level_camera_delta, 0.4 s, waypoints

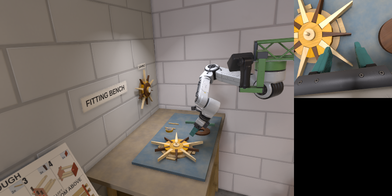R 252 573 1087, -41 86 30, 59 0 81, 56. Base. Camera 679, -3 28 96, 100 9 0

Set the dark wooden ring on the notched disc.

R552519624507526506500 B500500500
